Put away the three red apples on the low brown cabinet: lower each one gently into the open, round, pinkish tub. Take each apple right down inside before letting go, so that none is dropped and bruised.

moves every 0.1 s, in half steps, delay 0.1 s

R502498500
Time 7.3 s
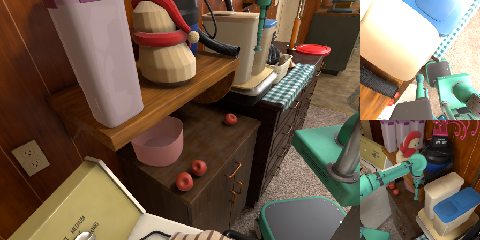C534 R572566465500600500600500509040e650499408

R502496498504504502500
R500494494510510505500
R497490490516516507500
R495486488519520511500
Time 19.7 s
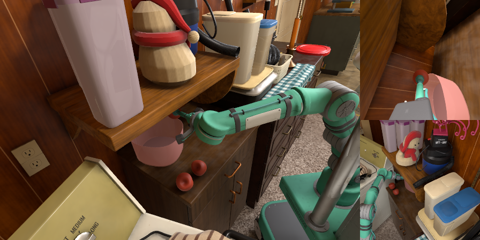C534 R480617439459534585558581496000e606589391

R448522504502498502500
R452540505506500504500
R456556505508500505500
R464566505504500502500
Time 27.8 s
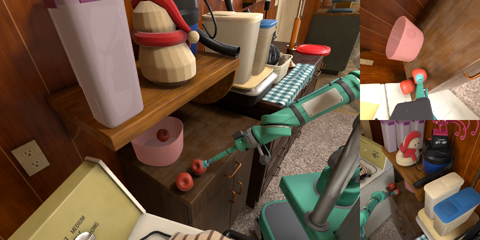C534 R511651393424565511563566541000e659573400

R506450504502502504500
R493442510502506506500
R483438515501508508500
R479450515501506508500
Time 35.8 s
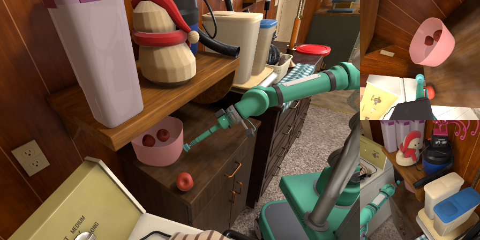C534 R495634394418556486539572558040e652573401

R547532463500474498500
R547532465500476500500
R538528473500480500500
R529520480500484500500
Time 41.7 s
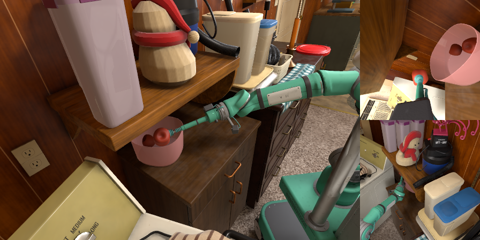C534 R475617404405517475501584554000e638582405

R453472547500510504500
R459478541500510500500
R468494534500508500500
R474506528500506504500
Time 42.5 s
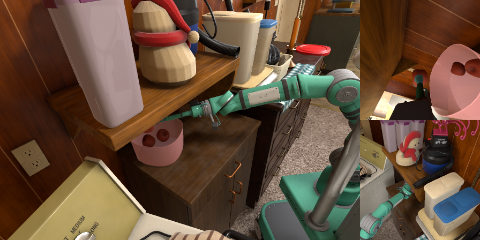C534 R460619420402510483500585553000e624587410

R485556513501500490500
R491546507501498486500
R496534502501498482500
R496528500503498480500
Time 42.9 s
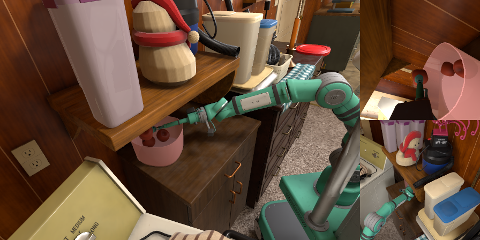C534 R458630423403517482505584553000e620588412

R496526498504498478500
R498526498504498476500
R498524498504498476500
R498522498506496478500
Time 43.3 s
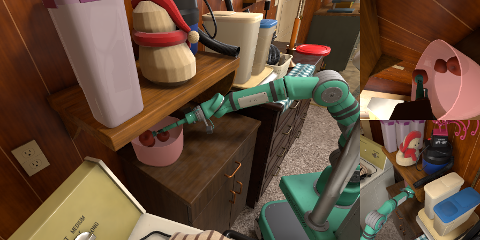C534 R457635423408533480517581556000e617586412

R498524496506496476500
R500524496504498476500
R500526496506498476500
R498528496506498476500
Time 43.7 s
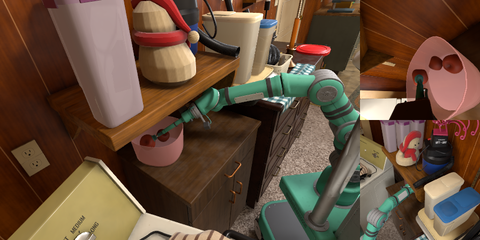C534 R457641422415549479529575559000e613587413

R498528496506498478500
R500524496505498482500
R500520498503498486500
R500518498503500490500
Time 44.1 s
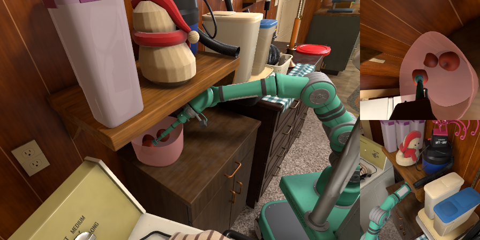C534 R457647421424562480539568562000e607589413

R500516500502500494500
R500516500
R498514500
hold
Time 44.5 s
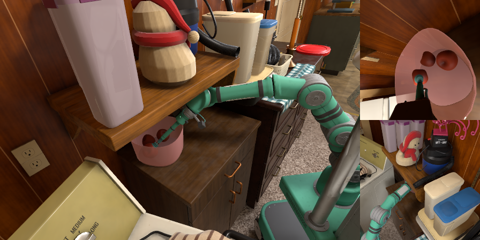C534 R457650421426564480541566563000e606590414

hold
R500502498500500498530
hold
hold
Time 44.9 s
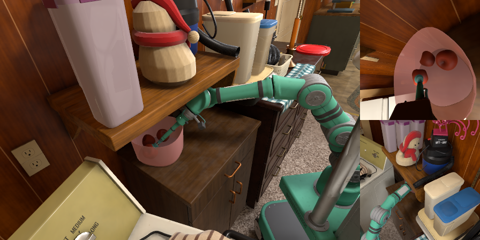C534 R457650421426564480541566563000e606590414

R500500500500500500500
R510490503500500502500
R520480507500500504500
R520474507498500506500
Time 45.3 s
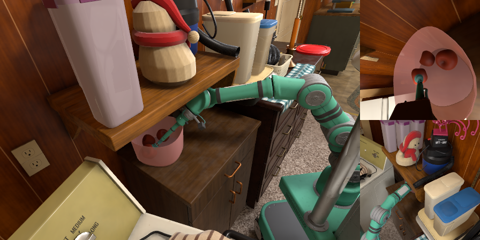C534 R458650421426564480540567563040e609588413

R512474505497500508500
R498476500497500512500
R490476497497500518500
R490476499495500520500
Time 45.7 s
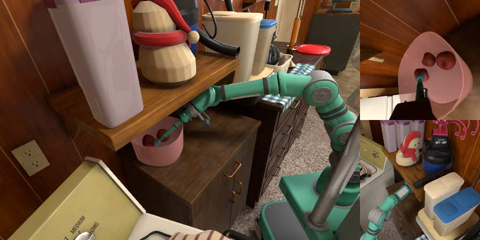C534 R459645422421558479535571562040e612587413

R496472500495500520500
R504470498497502518500
R516466497497506514500
R532460496497508512500
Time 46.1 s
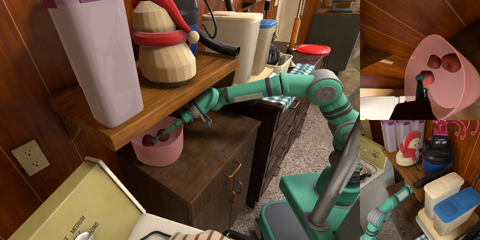C534 R459639421414546478526576559040e617585412

R548456495497510512500
R562460496497512510500
R570466499500512506500
R568472501500508500500
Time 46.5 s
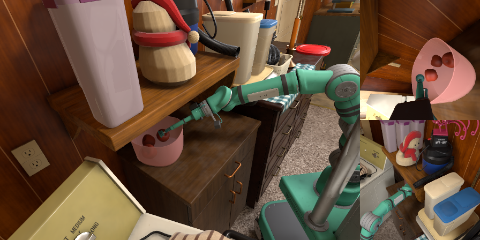C534 R470631421409538485524580556040e633579408

R560474504500506494500
R554476506501506490500
R556478506501508488500
R560480506501512488500
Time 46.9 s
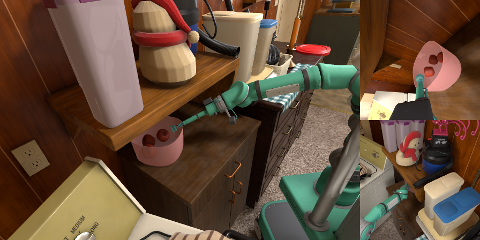C534 R483626421410542490530578554040e645575404

R560484506501514488500
R556488506501516490500
R552494506499516492500
R548494503498516494500
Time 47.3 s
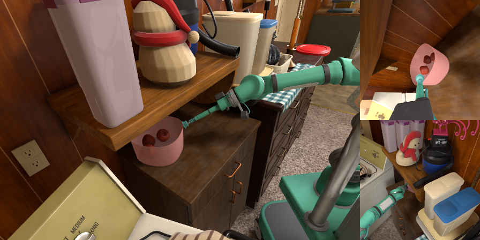C534 R495623422412548500541576551040e657573401

R542496503500518496500
R534498502500516500500
R528498504500514500500
R522500502498510500500
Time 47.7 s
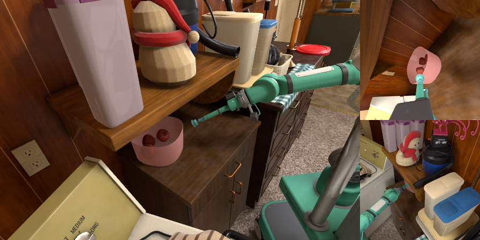C534 R504623422413549510548575545040e665573400

R516498501498508500500
R512498501500506500500
R508498501
R504500502500502500500
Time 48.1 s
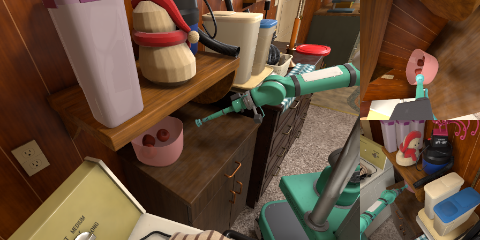C534 R507622422414549514550576542040e667573399

hold
hold
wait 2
R504496500
R504496502
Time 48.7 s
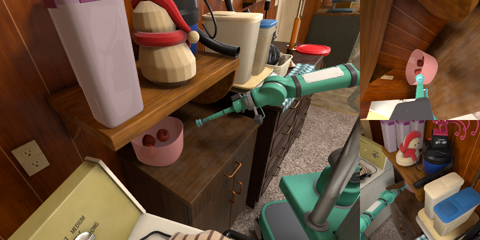C534 R507623423414549515550576542040e668573399

R504496502
hold
hold
hold
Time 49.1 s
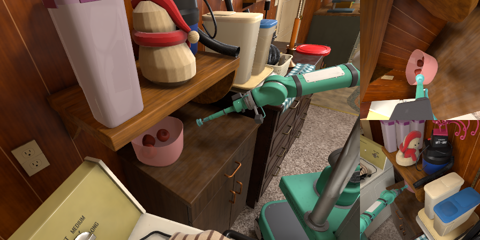C534 R507622423414549515550576542040e668573399

hold
hold
hold
hold
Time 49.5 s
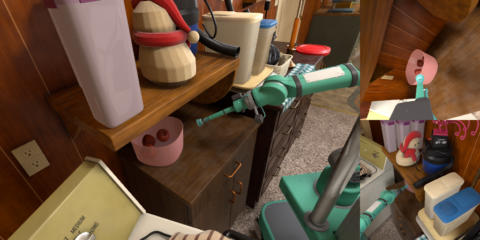C534 R507622423414549515550576542040e668573399

hold
hold
hold
hold
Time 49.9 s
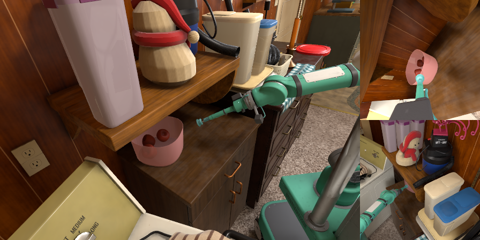C534 R507622423414549515550576542040e668573399

done
